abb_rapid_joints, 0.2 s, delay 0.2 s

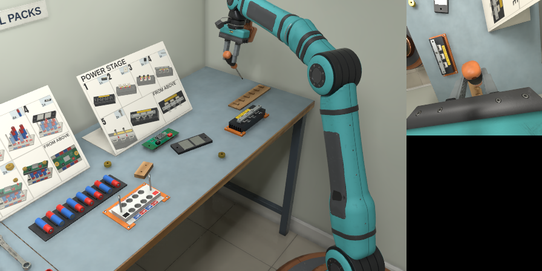R joints -18 19 69 11 96 65, 782 274 214, -12 17 -98, 74 68 3, 33. Camera -718 566 850, 83 -10 -55, -13 -99 -1
MoveAbsJ [-17.5,18.7,68.8,11.4,95.6,65.4], vmax, fine, tool0;
g_MoveTo 32.9;

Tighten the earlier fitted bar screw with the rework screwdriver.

MoveAbsJ [-13.3,15.1,73.6,27.4,103.4,64.9], vmax, fine, tool0;
g_MoveTo 22.9;
